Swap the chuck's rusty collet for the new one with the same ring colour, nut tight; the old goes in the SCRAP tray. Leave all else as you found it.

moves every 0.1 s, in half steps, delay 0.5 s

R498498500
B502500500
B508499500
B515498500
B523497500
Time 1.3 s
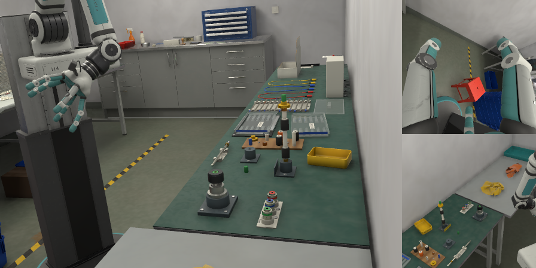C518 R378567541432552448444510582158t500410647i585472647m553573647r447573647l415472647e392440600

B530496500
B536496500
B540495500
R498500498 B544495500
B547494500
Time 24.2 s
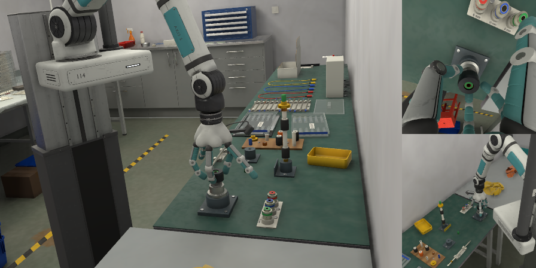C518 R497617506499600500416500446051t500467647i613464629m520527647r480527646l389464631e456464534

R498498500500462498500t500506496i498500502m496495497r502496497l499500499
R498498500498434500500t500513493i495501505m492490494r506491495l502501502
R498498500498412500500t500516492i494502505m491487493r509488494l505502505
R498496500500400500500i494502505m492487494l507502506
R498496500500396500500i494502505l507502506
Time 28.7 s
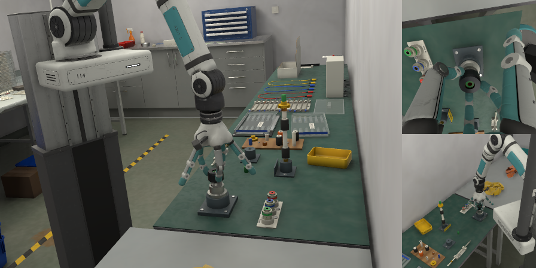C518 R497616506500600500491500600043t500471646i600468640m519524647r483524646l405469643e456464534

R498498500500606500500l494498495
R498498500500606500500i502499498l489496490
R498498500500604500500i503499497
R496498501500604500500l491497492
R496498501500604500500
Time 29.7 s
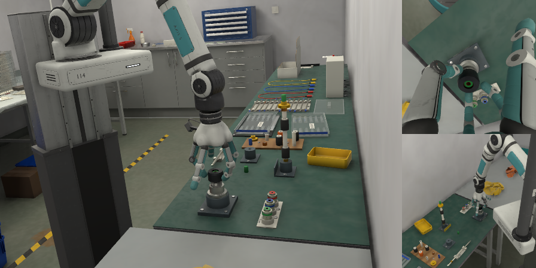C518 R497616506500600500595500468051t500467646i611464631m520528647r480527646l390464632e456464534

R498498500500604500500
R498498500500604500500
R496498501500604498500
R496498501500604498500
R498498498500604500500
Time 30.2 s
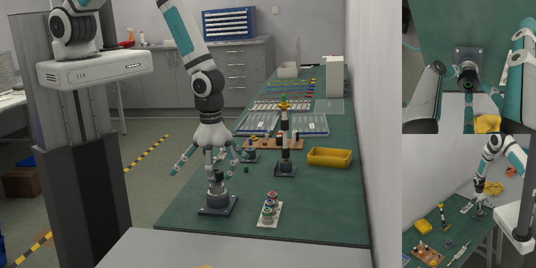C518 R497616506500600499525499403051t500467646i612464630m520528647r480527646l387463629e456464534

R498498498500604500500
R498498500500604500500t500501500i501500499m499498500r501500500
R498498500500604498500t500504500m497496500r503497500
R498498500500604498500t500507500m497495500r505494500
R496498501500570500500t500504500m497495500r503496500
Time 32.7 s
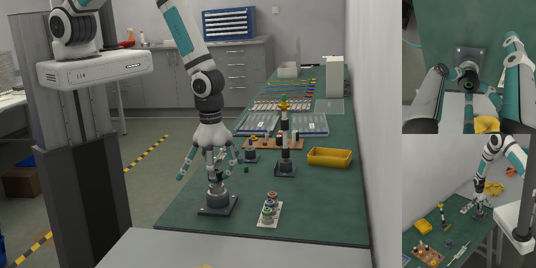C518 R496616506500600500550500413038t500473646i595469642m516522646r484522646l404469642e456464534

R500494498500394500500
R500494500500396500500
R500492500500396500500
R500492500500396498500
R500492500500394498500
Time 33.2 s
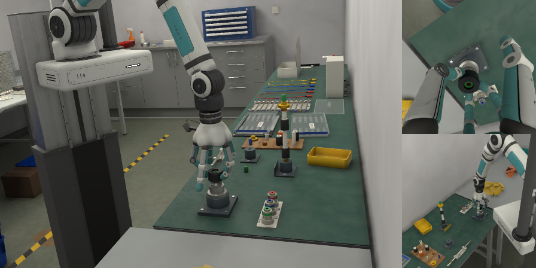C518 R496616506500600500600500494038t500473646i590471645m516521646r484522646l405469643e456464534

R500492500500394500500
R500492500500396500500
R498494500500396498500
R496498501500420500500
R496498501500462500500
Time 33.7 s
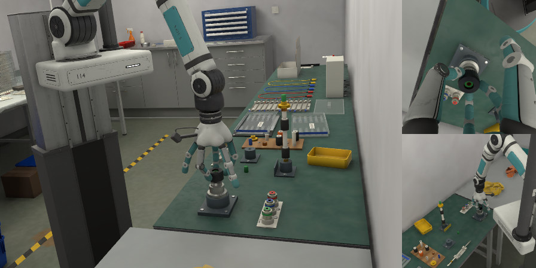C518 R496616506500600500559500580038t500473646i590471645m517521647r485522646l405469643e456464534

R496498501500490500500
Rt500514493i499500500m493492495r505490495
Rt500511494m494494496r504492496
R498490500
R498476500t500511495m495492496r505491496
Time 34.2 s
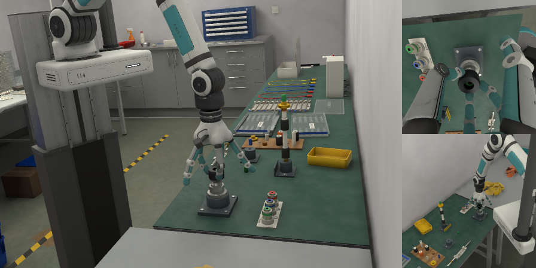C518 R497615506500600500472500596038t500473646i590471645m517521647r485523646l405469643e456463535

R498462502500502498500t500512495m494491496r506490495
R499450508500504498500t500514494m493490495r508488494
R507454531500506500500t500515493r509487493
R518468564500512500500
R525496583500518500500r508486493
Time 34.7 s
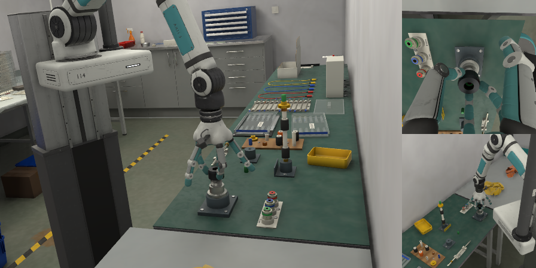C518 R497615506500600500467500595039t500474646i588471645m516522646r484523647l405469643e455463535

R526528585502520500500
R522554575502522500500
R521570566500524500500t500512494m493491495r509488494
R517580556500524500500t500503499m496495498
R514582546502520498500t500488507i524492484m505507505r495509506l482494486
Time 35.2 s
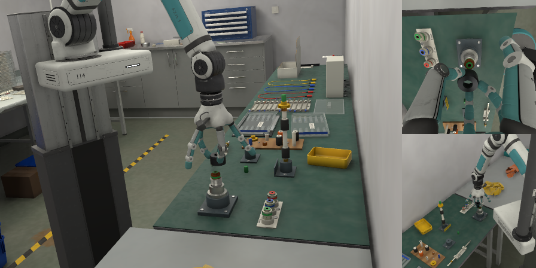C518 R499605513500600500473500596038t500474646i588471645m516520646r484524647l405469643e453455541

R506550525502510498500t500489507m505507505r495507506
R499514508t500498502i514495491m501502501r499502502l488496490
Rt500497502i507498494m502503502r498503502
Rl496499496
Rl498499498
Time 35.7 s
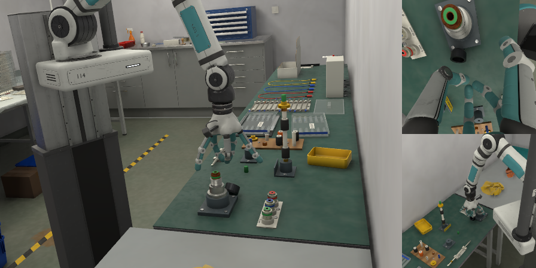C518 R506620533499600500494500600009t500489639i588471645m508511641r492510640l405469643e465465549

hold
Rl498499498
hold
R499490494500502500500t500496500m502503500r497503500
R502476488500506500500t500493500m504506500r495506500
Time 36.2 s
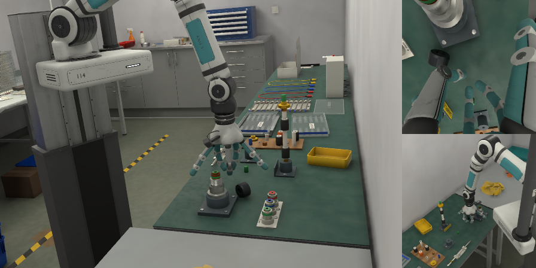C518 R507627536500600500498500600028t500478646i611464630m513517646r488518646l393465634e468470550

R507468479500512500500t500490500m506508500r494508500
R511470470500514500500t500490500m507509500r494509500
R514484463500516500500t500489500m507510500r493509500l496499497
R514504461500516500500t500491500m506509500r494509500
R511518470500512500500t500494500
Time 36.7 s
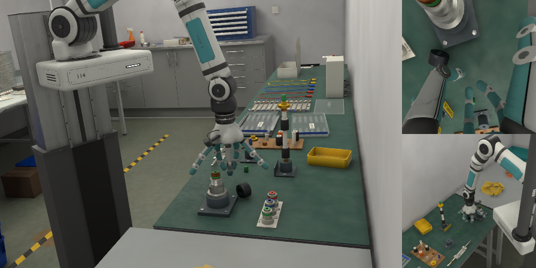C518 R507625536500600500500500600034t500475647i613464629m515520647r485520647l393465634e468470550

R506524485498508500500l497499497
R501518496r499501500
R498506500
hold
hold
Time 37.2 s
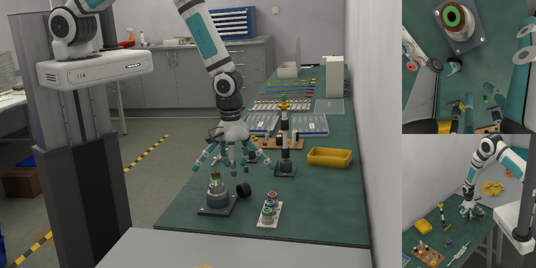C518 R511622527500600501513499599066t500459647i613464629m524533647r476533647l390464632e466469546

R498500500
R498506500
R496514501
R496520499
R498520498
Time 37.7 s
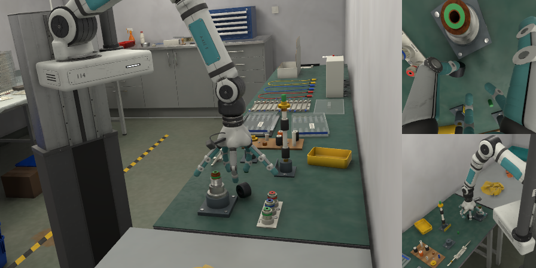C518 R512626525500600500516500599070t500457647i613464629m525535647r475535647l388464629e467473545

R500518500
R500512502
R503504506
R505498507
R507492507
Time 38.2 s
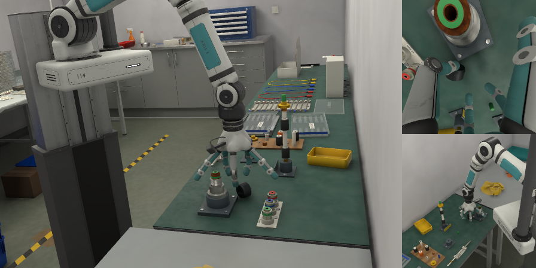C518 R512629525500600500516500599070t500457647i613464629m525535647r475535647l388464629e468475545

R509490507
R511488508
R511488508
R513490508
R514492510
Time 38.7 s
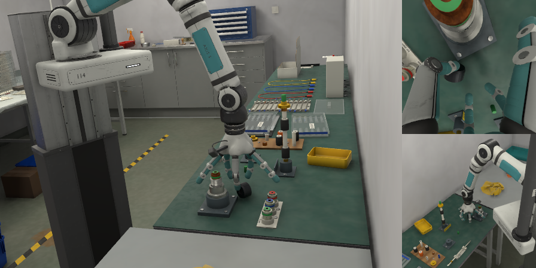C518 R513632526500600500516500599070t500457647i613464629m525535647r475535647l388464629e470478545

R514494512
R514496510
R511494508
R509492507
R505486505
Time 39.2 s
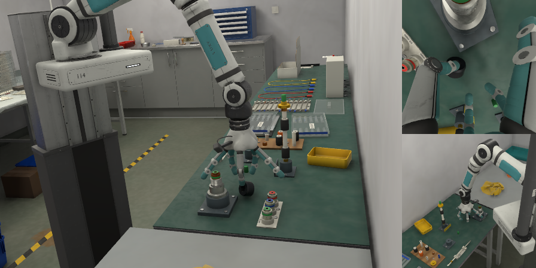C518 R517629529500600500516500599070t500457647i613464629m525535647r475535647l388464629e470477547

R503482504
R500486502
hold
hold
R495478497502500498500t500502500m499498500r501498500
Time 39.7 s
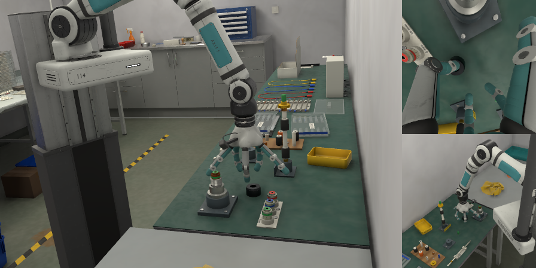C518 R521628531500600500516500599070t500457647i613464629m525535647r475535647l388464629e471478549

R491456493t500506500m497496500r503496500
R477438481500502500500t500509500m495493500r505493500
R464428467500504500500t500510500m494491500r506492500
R452430453500506500500t500505500m493491500r506491500
R442440444500506502500t500505500m497496500r503496500
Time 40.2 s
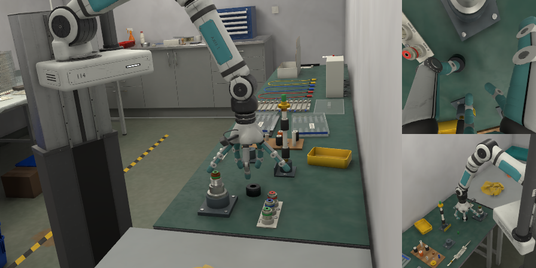C518 R521626531500600500516500599070t500457647i613464629m525535647r475535647l388464629e471476550

R438454439500506502500t500501500r501499500
R435470435500506500500t500506498i499500501m498497498r502497498l501500501
R436498439500506500500t500502500i500499500m499498500r501498500l500500499
R445524446500506500500t500502499i500500501m499498499r502498499l501500500
R464540465t500506498i496501503m497495498r504495498l503501503
